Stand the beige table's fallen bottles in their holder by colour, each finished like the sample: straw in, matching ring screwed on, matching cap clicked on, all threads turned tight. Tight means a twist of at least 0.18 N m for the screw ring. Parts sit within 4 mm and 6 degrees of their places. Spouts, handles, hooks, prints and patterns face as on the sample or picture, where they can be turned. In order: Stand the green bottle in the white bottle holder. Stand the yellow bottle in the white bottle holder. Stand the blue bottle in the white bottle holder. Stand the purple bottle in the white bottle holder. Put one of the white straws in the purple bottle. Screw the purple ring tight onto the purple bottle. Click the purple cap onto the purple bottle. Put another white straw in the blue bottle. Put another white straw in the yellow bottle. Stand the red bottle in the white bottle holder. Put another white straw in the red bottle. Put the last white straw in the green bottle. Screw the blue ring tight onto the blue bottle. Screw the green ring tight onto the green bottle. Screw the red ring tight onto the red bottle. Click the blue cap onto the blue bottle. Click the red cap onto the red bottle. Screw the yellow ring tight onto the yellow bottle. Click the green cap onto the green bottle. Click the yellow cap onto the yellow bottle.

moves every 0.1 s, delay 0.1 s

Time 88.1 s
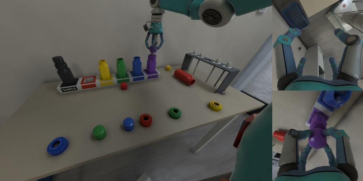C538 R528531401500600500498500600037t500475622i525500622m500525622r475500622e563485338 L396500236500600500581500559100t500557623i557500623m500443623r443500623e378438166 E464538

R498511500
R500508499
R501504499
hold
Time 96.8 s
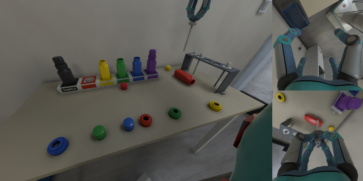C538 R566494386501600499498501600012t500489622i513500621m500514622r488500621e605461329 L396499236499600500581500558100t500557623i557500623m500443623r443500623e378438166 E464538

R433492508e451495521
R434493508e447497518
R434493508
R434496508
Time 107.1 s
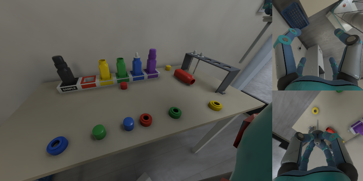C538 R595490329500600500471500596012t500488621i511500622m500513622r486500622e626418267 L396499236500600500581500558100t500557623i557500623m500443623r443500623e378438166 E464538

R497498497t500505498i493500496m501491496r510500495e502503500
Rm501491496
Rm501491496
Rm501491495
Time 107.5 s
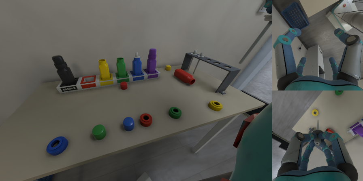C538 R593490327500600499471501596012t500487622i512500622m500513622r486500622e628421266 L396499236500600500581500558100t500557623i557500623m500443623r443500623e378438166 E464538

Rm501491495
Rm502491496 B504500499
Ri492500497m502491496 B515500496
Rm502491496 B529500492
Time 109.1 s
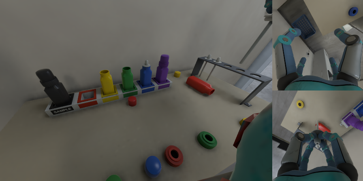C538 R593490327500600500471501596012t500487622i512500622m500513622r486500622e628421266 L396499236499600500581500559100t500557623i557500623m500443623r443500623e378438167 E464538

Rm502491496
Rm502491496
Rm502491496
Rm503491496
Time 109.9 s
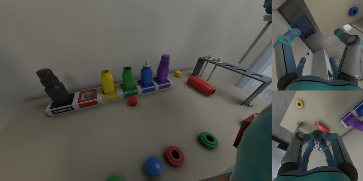C538 R592490327500600499471501596012t500487622i512500622m500513622r486500622e628421266 L396499236500600500581500558100t500557623i557500623m500443623r443500623e378438166 E464538

R463501509500495500500m503491496e503512535
R452502511500494500500m503491496
R442503510500493501500m503491496
R437504508500493501500m503491496
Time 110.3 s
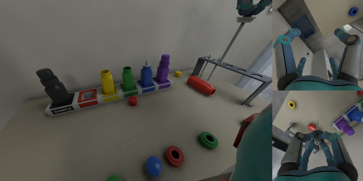C538 R575491331501600499464501593012t500487622i512500622m500513622r486500622e629426281 L396499236499600500581500559100t500557623i557500623m500443623r443500623e378438166 E464538

R436504507500493500500m503491495
R436503507500493500500m503491495
R435503506500492501500m503491495e457543570
R435504505500492501500m503491496e445537561
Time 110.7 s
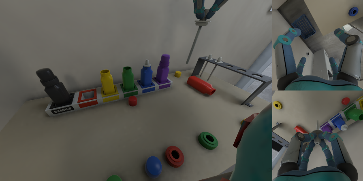C538 R547493334501600499454501589012t500487622i512500622m500513622r486500622e619440312 L396499236499600500581501558100t500557623i557500623m500443623r443500623e378438166 E464538

R435504505500492500500m503491496e438530551
R435504504500492500500m503491496
R435503504500493501500m503491496
R436503505500493501500t501506497i491500496m503491496
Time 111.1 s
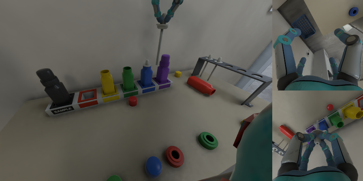C538 R515496337500600499443501582012t500487622i512500622m500513622r486500622e586456337 L396499236499600500581500559100t500557623i557500623m500443623r443500623e378438166 E464538

R437504506501492500500t501506497m503491495
R437504506501492500500t501507496i490500495m503489494r512500494
R437503506501492501500t501508496i488500494m503487493r514500493
R440504506500492501500t501509495i487500493m504487493r515500492
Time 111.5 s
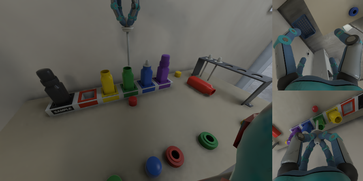C538 R491498340501600500435501576012t500488622i512500622m500513622r486500622e565459341 L396499236499600500581501559100t500557623i557500623m500443623r443500623e378438166 E464538

R447505506500493501500t501508495m504487493
R457506505501495501500t501508495m504487493
R471507503501497501500m504486493
R484507502501498500500t501507496i488500493m504487493r514500492
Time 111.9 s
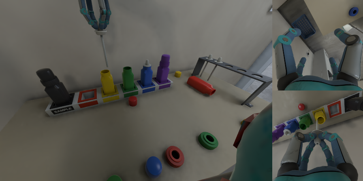C538 R470501342500600500428501570012t500488621i511500622m500513622r486500622e542460338 L396499236500600500581500558100t500557623i557500623m500443623r443500623e378438166 E464538

R494503501t501505497i492500495m503491495r510500495
Rt501505498i492500496m503491496
R500498499500500501500t501505498m503491496
Rt501505497m504491495
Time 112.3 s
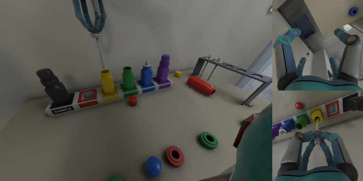C538 R467503343500600500427500569012t500487622i512500622m500513622r486500622e538461337 L396499236500600500581500558100t500557623i557500623m500443623r443500623e378438166 E464538

R501499499t501505497m504491495
Rt501505497m504491495
Rt501505497m504491495
Rt501505498m504491496
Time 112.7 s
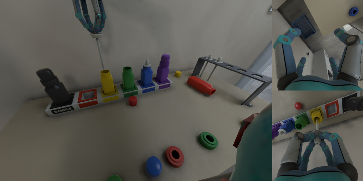C538 R467503343500600500427500569012t500487622i512500622m500513622r486500622e538461337 L396499236500600500581500558100t500557623i557500623m500443623r443500623e378438166 E464538

R501499499501500500500t501505498m504491496
R502501498503500500500t501505498m504491496
R502507497505500501500t501505497m504491495
R502519497505500501500t501505497m504491495e506506502
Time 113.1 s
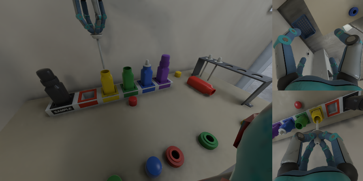C538 R467504342500600503427498569012t500487622i512500622m500513622r486500622e538461337 L396499236500600500581500558100t500557623i557500623m500443623r443500623e378438166 E464538

R501531499t501505497m504491495
R501538500501500500500t501505497i491500495m504491495
R500541500t501505498m504491496
R500539499t501505498m504491496
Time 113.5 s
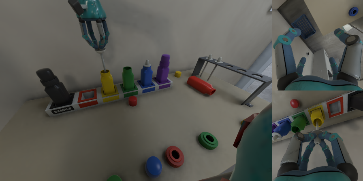C538 R467518342499600507427495569012t500487622i512500622m500513622r486500622e540467338 L396499236500600500581500558100t500557623i557500623m500443623r443500623e378438166 E464538

R501534499t501505498m504491496
R501529500t501505497m504491496
R501524500t501505497m504491496
R500518499t501505497m504491495
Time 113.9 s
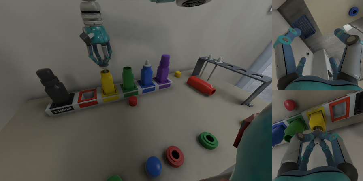C538 R467533342499600507427495569012t500488622i512500622m500513622r486500622e540475337 L396499236500600500581500558100t500557623i557500623m500443623r443500623e378438166 E464538

R500512499t501505497m504491495
R501505499t501505498m504491495
Rt501505498m504491496
Rt501505498m504491496
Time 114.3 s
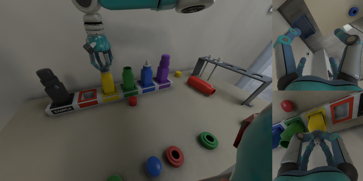C538 R467538342499600507427495569012t500487622i512500622m500513622r486500622e540479336 L396499236500600500581500559100t500557623i557500623m500443623r443500623e378438166 E464538

Rt501505497i491499496m504491496
Rt501503498i494500497m503494497r506500497
Rt500501499i499500499m501499499r502500499
Rt500499500i501500500m500501500r499500500
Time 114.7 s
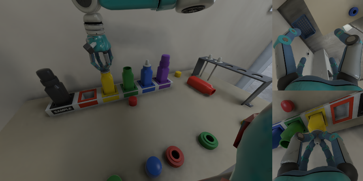C538 R467538342499600507427495569013t500487622i512500622m500513622r486500622e540479336 L396499236500600500581500559100t500557623i557500623m500443623r443500623e378438166 E464538

Rt500498500i502500500m500502500r498500500
Rt500496500i503500500m500503500r497500500
Ri503500500m500503500r497500500
Ri504500500
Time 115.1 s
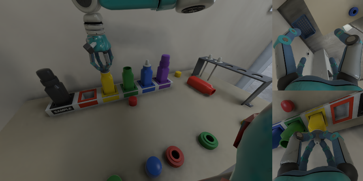C538 R467538342499600507427495569018t500484622i514500622m500516622r483500622e540479336 L396499236500600500581500559100t500557623i557500623m500443623r443500623e378438166 E464538

Rr499500500
R500496500t500495500i506500500m500505500r496500500
R500487500t500495501i506500500r496500500
R501474499500499500500t500495501i505500501m500505501r496500501
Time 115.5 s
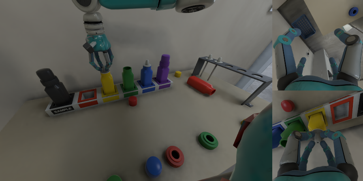C538 R467537342499600507428495569025t500481622i519500622m500519622r481500622e540478336 L396499236500600500581500558100t500557623i557500623m500443623r443500623e378438166 E464538

R501458498501499500500
R508453499502498501500t500493501i507500501m500507501r493500501e510473506
R532468500503496501500t500485500i515500500m500515500r485500500
R555488501505494501500t500478500i522500500m500522500r478500500
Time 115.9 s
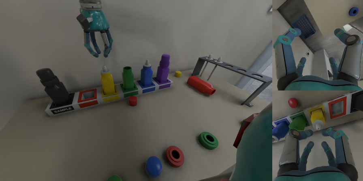C538 R470520342498600509426492566037t500475623i525500623m500525623r475500623e542470338 L396499236500600500581500558100t500557623i557500623m500443623r443500623e378438166 E464538

R566503502505494502500t500474500i527500500m500527500r473500500
R567510502504495501500
R566513502504495501500
R566514502504495501500
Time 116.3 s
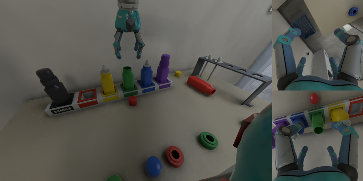C538 R501523344494598516420485558091t500447623i552500624m500552624r448500624e577468340 L396499236500600500581500559100t500557623i557500623m500443623r443500623e378438166 E464538

R567515503504495501500t500499500
R566515503504495500500
R566515503505495500500
R566514503505495500500
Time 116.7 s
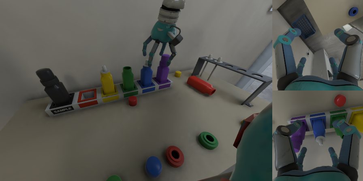C538 R530530346491597522416481551094t500446623i553500623m500554623r447500624e605462329 L396498236500600500581500559100t500557623i557500623m500443623r443500623e378438166 E464538

R566514503504495500500
R566515503504496501500
R566515503505496501500
R566514502505495500500
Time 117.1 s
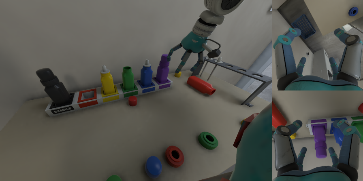C538 R559537347488595528413476544094t500446623i554500623m500554623r447500624e622446311 L396498236500600500581500559100t500557623i557500623m500443623r443500623e378438166 E464538

R566514502505495500500
R565515502504495500500
R564517502504495500500
R559519502504496501500
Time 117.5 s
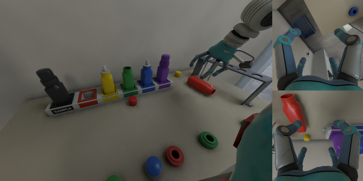C538 R584543348486593533411474537094t500446623i554500623m500554623r447500624e624436303 L396499236500600500581500559100t500557623i557500623m500443623r443500623e378438166 E464538

R550523504504497501500
R537526506503497500500
R518523507
R505516507
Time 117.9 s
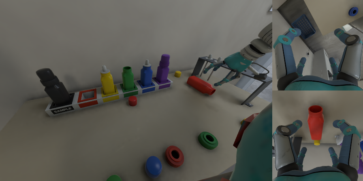C538 R603554351484591537409471531094t500446623i554500623m500554623r447500624e626438302 L396498236500600500581500559100t500557623i557500623m500443623r443500623e378438166 E464538

R501507504
hold
R500499499
hold
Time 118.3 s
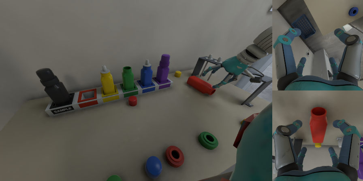C538 R603557352484591537409471531094t500446623i554500623m500554623r447500624e626442304 L396498236500600500581500559100t500557623i557500623m500443623r443500623e378438166 E464538

hold
R498506502
R497513505
R495518508500501500500
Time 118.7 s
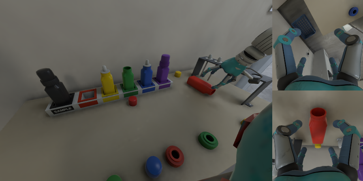C538 R603559353484591537409471531094t500446623i554500623m500554623r447500624e626443305 L396498236500600500581500559100t500557623i557500623m500443623r443500623e378438166 E464538

R495520509
R496520509
R497519509t500505500i496500500m500497500r503500500
R497516508t500506500i495500500m500496500r504500500
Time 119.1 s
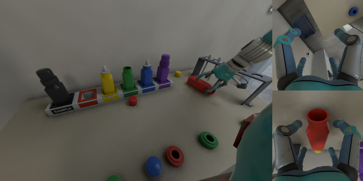C538 R601569357484591537410471532093t500447623i553500623m500554623r447500624e623453312 L396498236500600500581500558100t500557623i557500623m500443623r443500623e378438166 E464538

R497512506m500496500
R499506503i496500500m500496500r504500500
R500501501m500496500r503500500
Rm500497500
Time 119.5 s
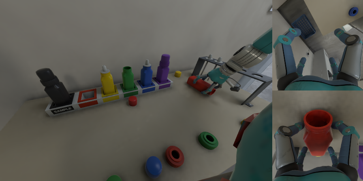C538 R600573359484591538410471532084t500452623i549500623m500549623r451500623e622457314 L396498236500600500581500559100t500557623i557500623m500443623r443500623e378438166 E464538

Rt500501500i493500500m500494500r506500500
Ri497500500m500497500r503500500
Rt500509500i495500500m500495500r510500500
Rt500505499i492500499m500492499r508500499
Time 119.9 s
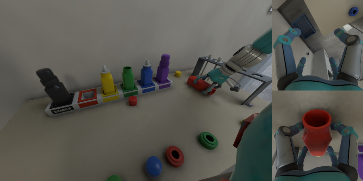C538 R600573359484591538410471532080t500453623i545500623m500546623r454500624e622457314 L396498236500600500581500559100t500557623i557500623m500443623r443500623e378438166 E464538

Rt500513498i479500496m500479496r520500496
Rt500519496i468500491m500468491r530500492
Rt500520496i468500491m500468491r531500491
hold
